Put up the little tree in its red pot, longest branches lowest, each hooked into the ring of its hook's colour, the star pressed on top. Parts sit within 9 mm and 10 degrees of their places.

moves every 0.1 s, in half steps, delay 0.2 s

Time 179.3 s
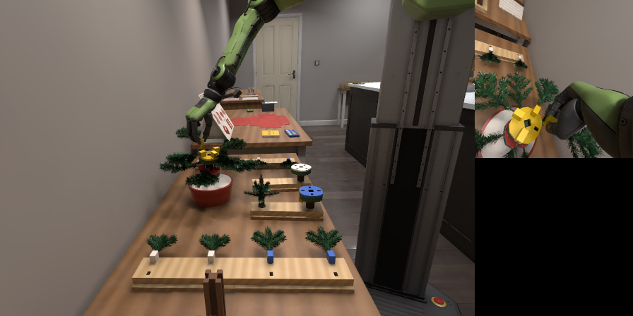C519 R464557467491599513423501437009t516533624i524557625m507557625r490544556e524451500

hold
hold
hold
R499498498
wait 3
R510504496503502503500
R517508495507502505500
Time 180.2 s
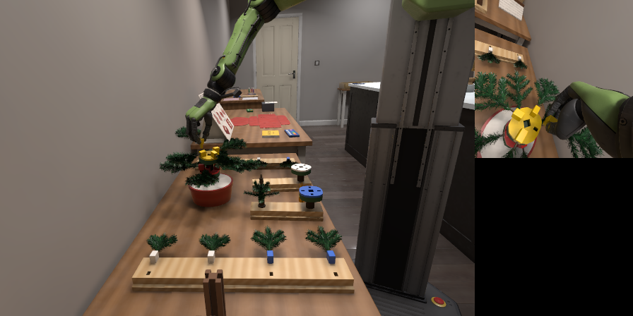C519 R463557467491599513423501437009t516533624i524557625m507557625r490544556e524451500

R518512500
R514514504500500503500
R508514503
R504510502497498503500
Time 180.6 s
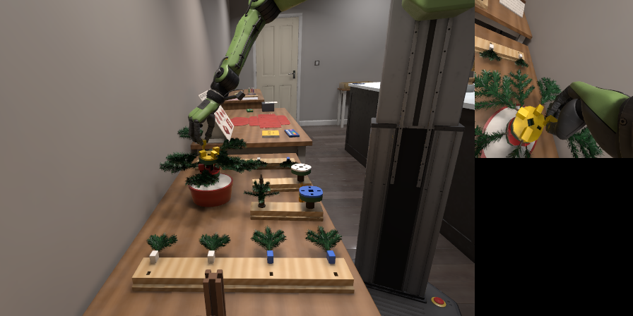C519 R466559467489598516422502437009t516533624i524557625m507557625r490544556e524452501

R501512502498498504500
R500514500498500504500
R501510502
R501504502498500501500
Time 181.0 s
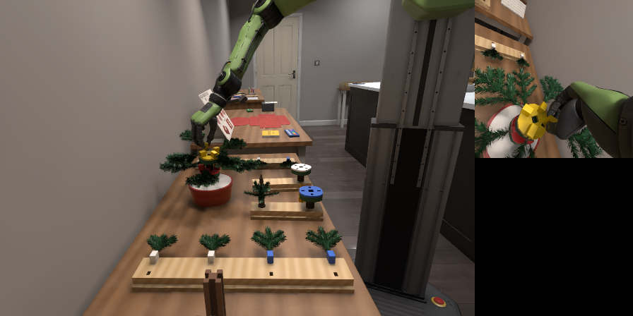C519 R467561467487598514422499437009t516533624i524557625m507557625r490544556e528457504

R500500500
hold
hold
R500504500
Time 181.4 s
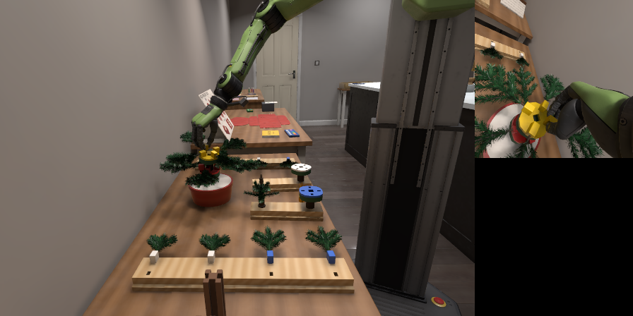C519 R467563468486598514422498437009t516533624i524557625m507557625r490544556e529460504

R501510502498500504500
R501512502
R500510500
hold
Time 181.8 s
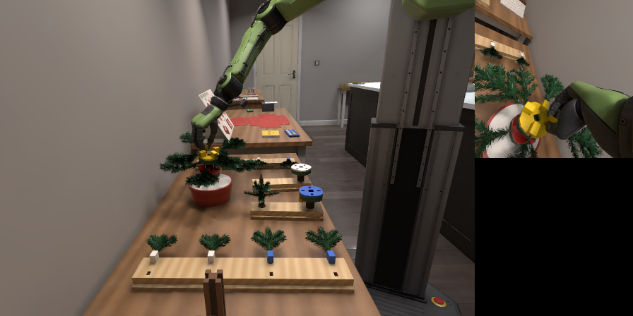C519 R467564468485598513422497437009t516533624i524557625m507557625r490544556e531462505

R499502498t501514496i499493498m499493497
Rt500505499i500498499m500497499
Rt500499500i500501500m500501500
Rt500498500i500502500m500502500
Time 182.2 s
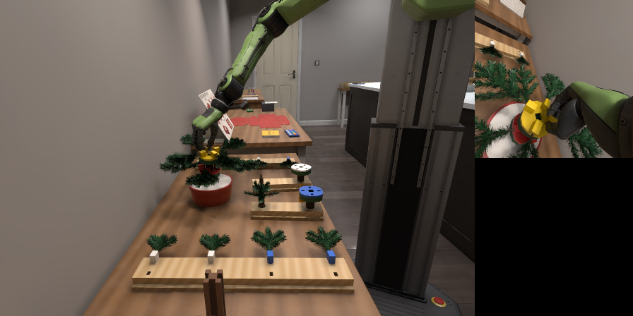C519 R467565468485598513422496437009t516533624i524557625m507557625r490544556e532464505

Rt500497500i500503500m500503500
Rt500496500i500504500m500504500
Rt500495500i499507500m500507500r500498504
Rt500498500i500507500r500497506
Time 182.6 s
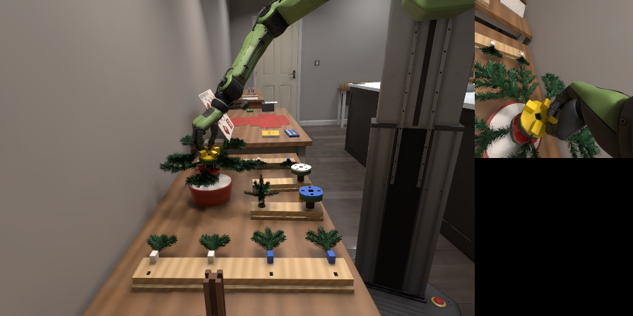C519 R467565468485598513422496437014t515530624i524559626m507559626r490544556e532464505

Ri499504500r500497507
Ri500502500r500499506
hold
R500492500r500500503
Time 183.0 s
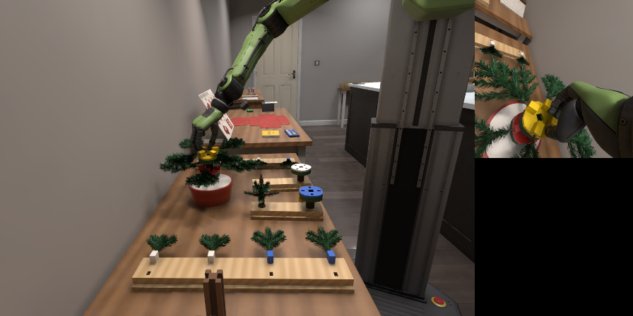C519 R467565468485598513422496437024t515527624i524566625m507566626r490541561e532464505

R500486500502500499500
R500482500503500497500
R500484500503500495500t500496500i500504500m500504499
R500482503505502493500t500488500i500512500m500512499
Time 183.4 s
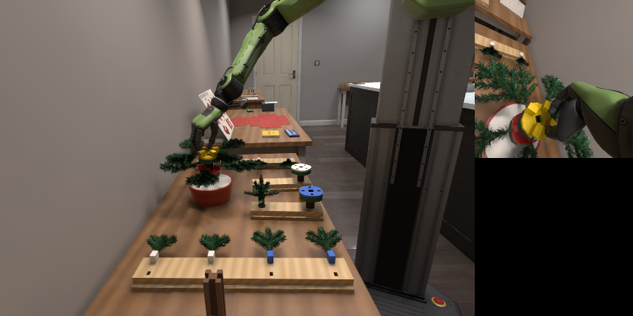C519 R467564468485598513422496437024t515527624i524567625m507566626r490540566e531462505

R500480503506502495500t500480500i500520500m500520500
R497472479502500496500t500475500i500525500m500525500
R496470447495496497500t500478500i500521500m500522500
R509474423485492495500
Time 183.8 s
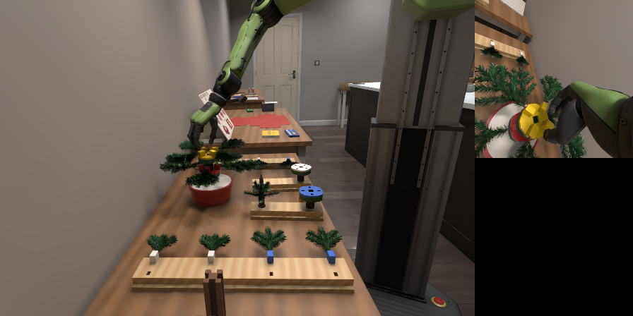C519 R467560468489598517422502438045t515517625i524577626m507577625r490540566e526454502

R528482414479490492500
R542488415477488489500t500498500
R553490418475488484500
R561494425474488483500
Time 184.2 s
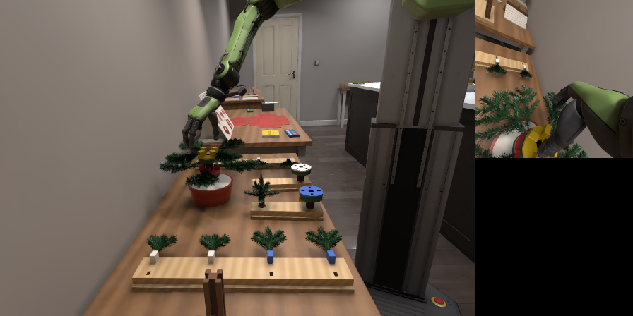C519 R469555454492599508425499434088t515495625i524598626m507598625r490540566e522450499

R572500431474488483500
R582506441473490481500
R587512453473492481500
R594524471474494483500
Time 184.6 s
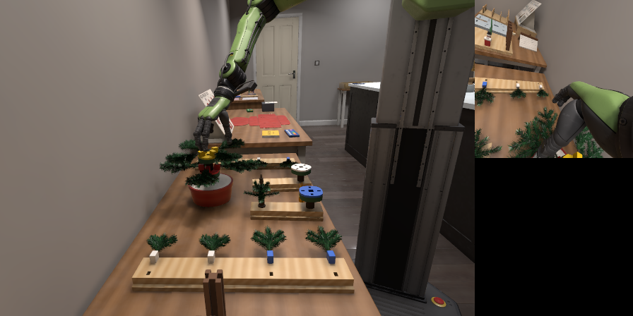C519 R482554437504599489430495428089t515495625i524599626m507599625r490540566e524453500

R601536488477498483500
R602546504481502485500
R601552512482504486500
R600556516485508489500
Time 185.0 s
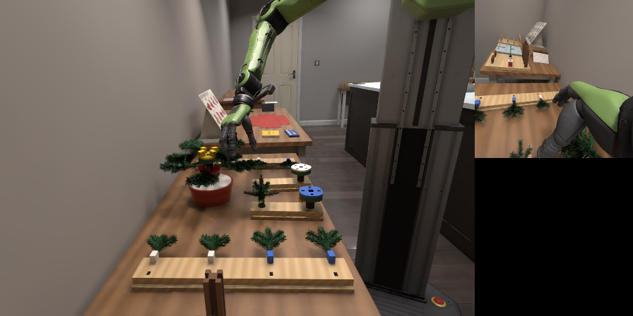C519 R502559430517595472432490427089t515495625i524599626m507599625r490540566e533464506

R598558520489510491500
R595556520492512491500
R591556521496512493500
R579554521500512494500
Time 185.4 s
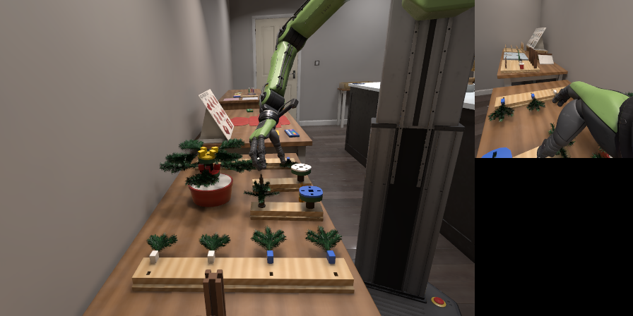C519 R523570432522589461428488432089t515495625i524599626m507599625r490540566e552479513

R564552518506512495500
R544544517509510498500
R529534515510506499500
R512520511507504499500
